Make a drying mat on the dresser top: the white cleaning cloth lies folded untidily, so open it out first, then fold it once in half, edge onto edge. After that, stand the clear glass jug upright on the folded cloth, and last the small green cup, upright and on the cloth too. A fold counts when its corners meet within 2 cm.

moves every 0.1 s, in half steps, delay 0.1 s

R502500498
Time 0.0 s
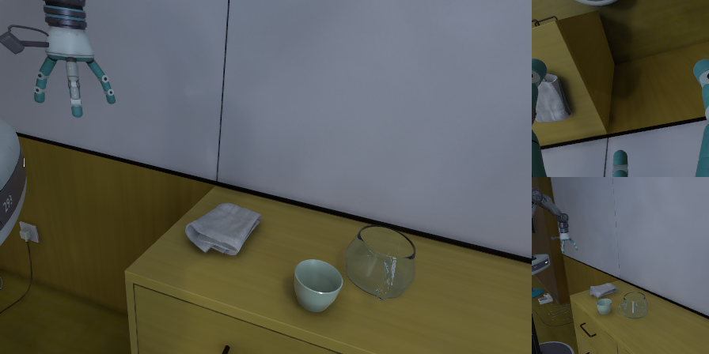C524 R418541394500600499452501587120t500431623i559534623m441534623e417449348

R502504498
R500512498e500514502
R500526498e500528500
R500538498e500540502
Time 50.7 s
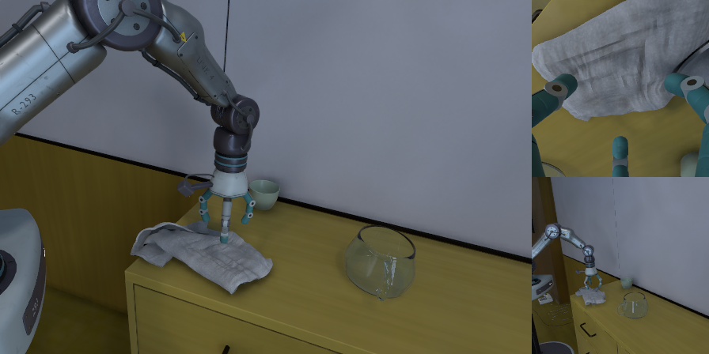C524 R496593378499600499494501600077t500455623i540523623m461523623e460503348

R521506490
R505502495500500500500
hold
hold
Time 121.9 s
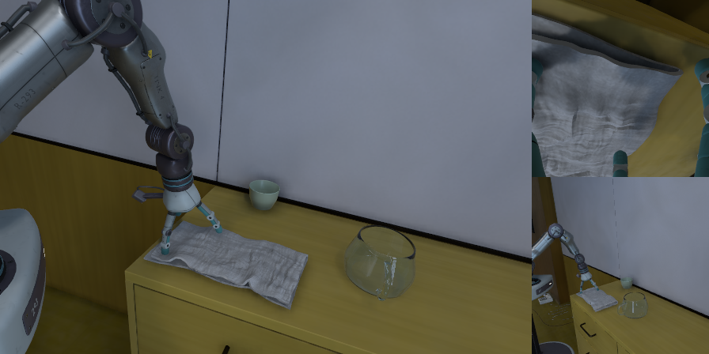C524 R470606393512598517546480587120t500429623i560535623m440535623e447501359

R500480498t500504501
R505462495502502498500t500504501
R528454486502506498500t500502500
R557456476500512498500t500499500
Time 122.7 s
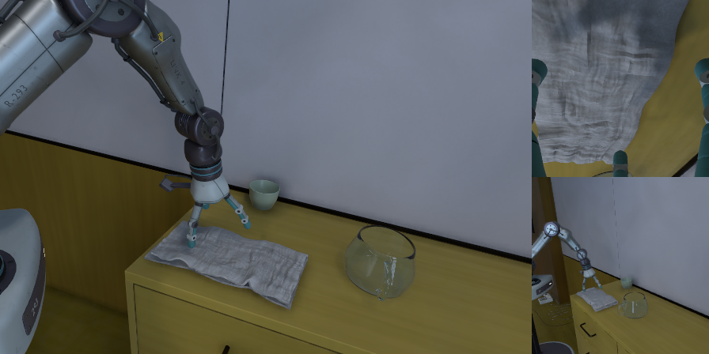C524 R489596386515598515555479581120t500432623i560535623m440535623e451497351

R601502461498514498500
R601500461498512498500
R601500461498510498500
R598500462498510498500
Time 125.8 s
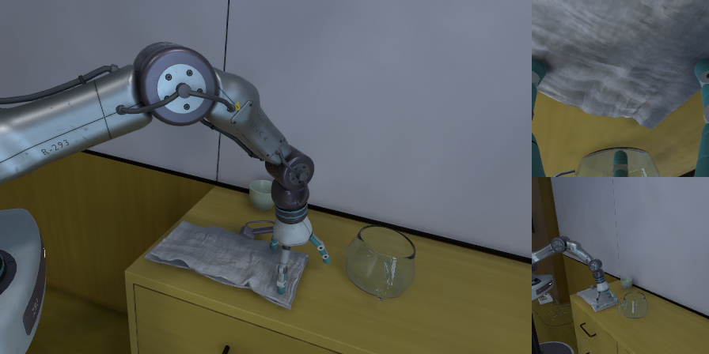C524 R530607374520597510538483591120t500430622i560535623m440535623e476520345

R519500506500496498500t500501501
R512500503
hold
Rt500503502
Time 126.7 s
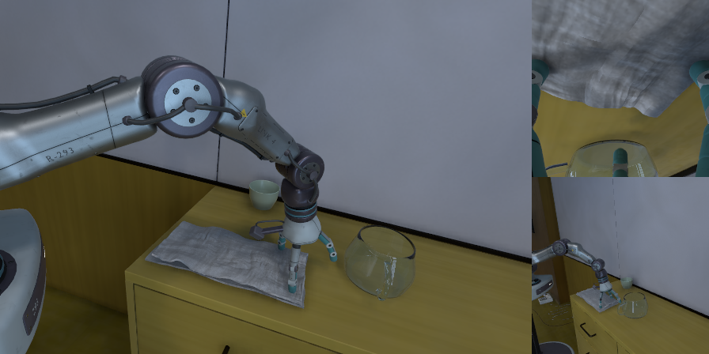C524 R533604374520597510536483592108t500439624i552530624m447530624e476520345

R501428494501498494500t500506499i491495499m509495499
R513424488502496492500t500506500i491495500m509495500
R526428483503492488500t500506500i490494500m510494500
R539436482502490484500t500506500i489494500m511494500
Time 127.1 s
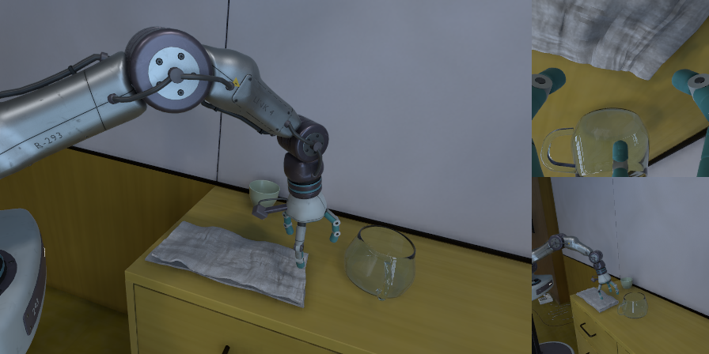C524 R536589373525596512532480593087t500447623i542524623m458524623e473512342

R545444483502488482500t500507500i490494500m510494500
R550464486500488482500t500508500i496498500m504498500
R553484491500486484500t500508500i496497500m504497500
R552502495497488487500t500508500i497498500m503498500
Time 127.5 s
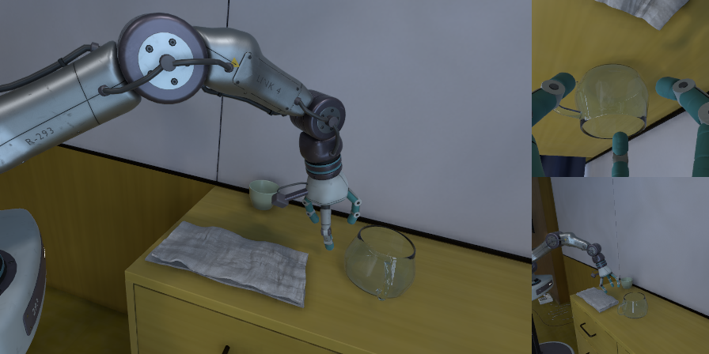C524 R546580371535592515521476595067t500456623i533519623m467519623e475514340

R546510496498490489500t500505500
R540512496498490489500t500509499i487493497m513493497
R531510499498492489500t500504500i499499500m501499500
R517506498499496494500t500511498i488493497m512493497
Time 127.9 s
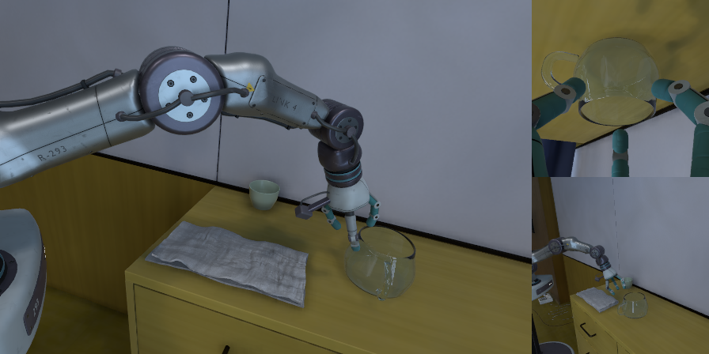C524 R556582371541590516511477597051t500465623i526515622m474515622e480522340

Rt500499500i505503501m495503501
R500498498t500498500
Rt500496501
hold
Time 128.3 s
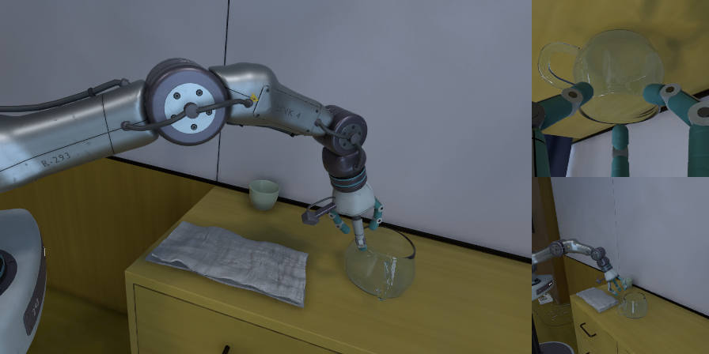C524 R557582371542589517510477597049t500467623i526515623m474515623e480522340

hold
hold
R502512498
R504526499
R506532499
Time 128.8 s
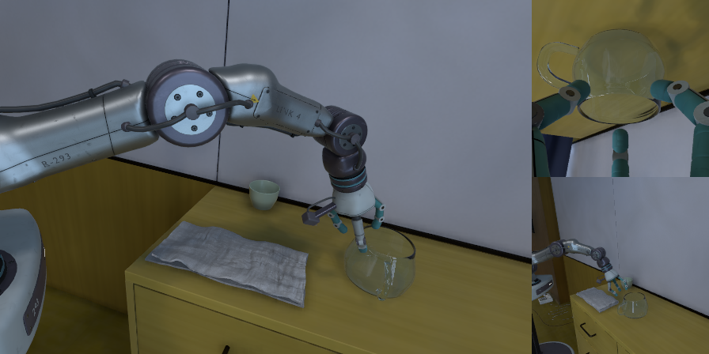C524 R558584371542589517510477597055t500466623i530517623m470517623e481525340

R506532499
R506534499
R506532501
R506530501
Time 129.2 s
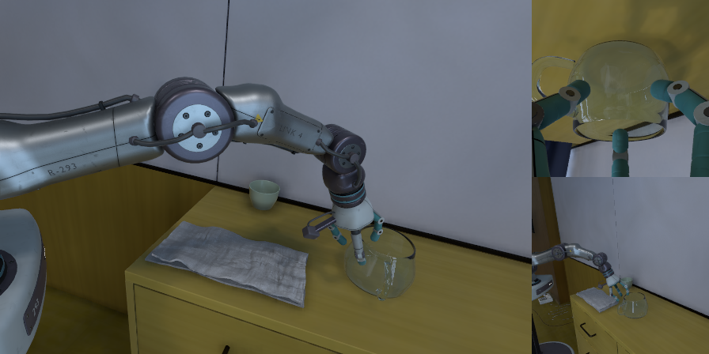C524 R559591371542589517510477597055t500466623i530517623m470517623e482529341

R504526499
R502514498
hold
hold
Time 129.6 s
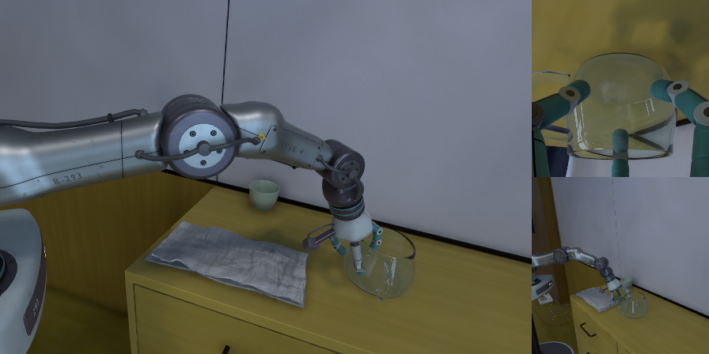C524 R560596371542589517510477597055t500466623i530517623m470517623e483533341

hold
R498500498
Rt500505500i496498500m504498500
hold
Rt500505500i496498500m504498500
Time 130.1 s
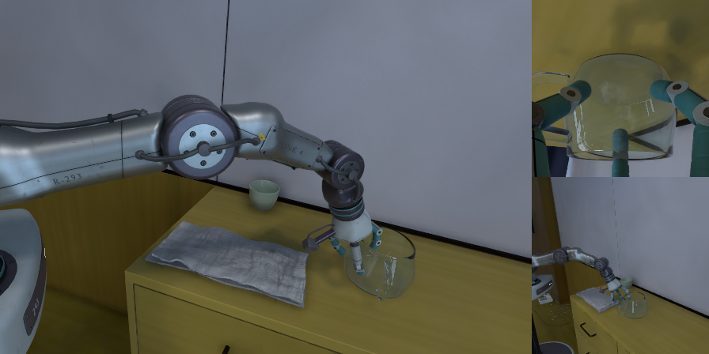C524 R560596371542589517510477597052t500468623i529516623m471516623e483533341

Rt500505500i496498500m504498500
Rt500505500i496498500m504498500
R498498498t500505500i496498500m504498500
Rt500505500i496498500m504498500
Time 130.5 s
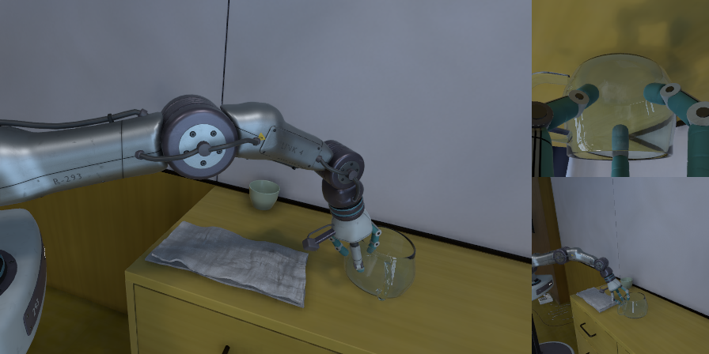C524 R560596371542589517510477597041t500474623i524514623m476514623e483533341

Rt500505500i496498500m504498500
Rt500505500i496498500m504498500
Rt500505500i496498500m504498500
Rt500505500i496498500m504498500
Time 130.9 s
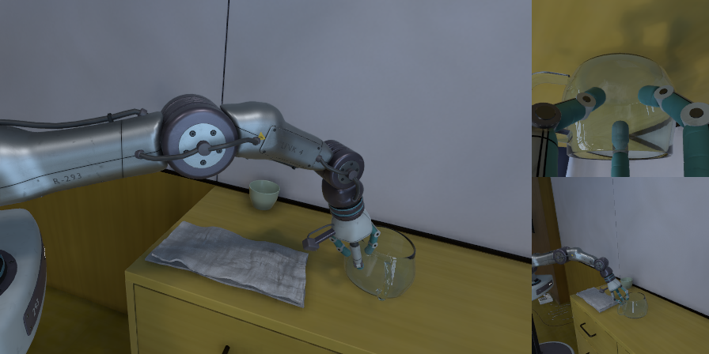C524 R560596371542589517510477597030t500480623i519511623m481511623e483533341

Rt500505500i496498500m504498500
Rt500505500i496498500m504498500
Rt500505500i496498500m504498500
Rt500499500i496498500m504498500
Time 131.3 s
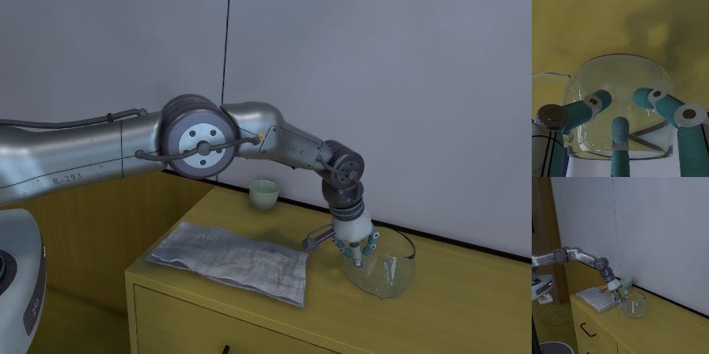C524 R560596371542589517510477597021t500485623i516509623m484509623e483533341

Rt500498500i496498500m504498500
Ri496498500m504498500
Ri501500500m504497500
Rm504497500
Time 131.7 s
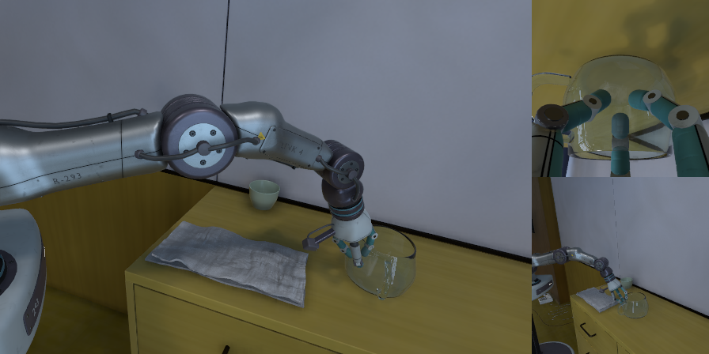C524 R560596371542589517510477597017t500484624i513507624m488507623e483533341

Rt500510496i489493494m511494494
Rt500519490i478487485m521488484
Rt500524485i470483476m527484475
Rt500518488i474485479m526485477
Rt500512492i479488483
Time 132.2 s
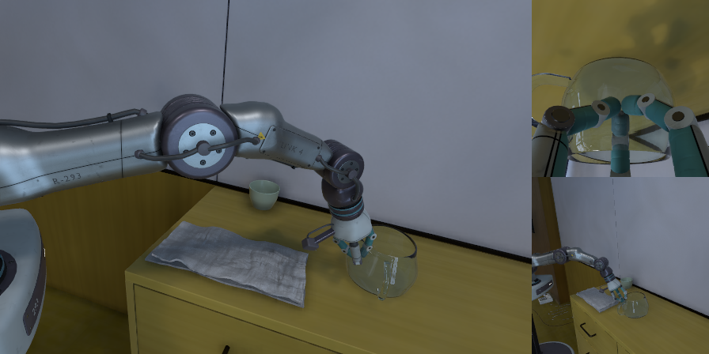C524 R560596371542589517510477597001t500496618i506503619m490506623e483533341

hold
hold
hold
hold
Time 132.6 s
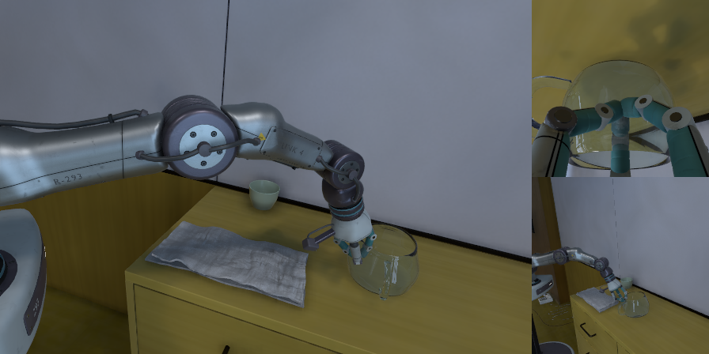C524 R560597371542589517510477597000t500497617i505503619m490506623e483533341

hold
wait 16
R497488497
R495480495500498500500
R495476495
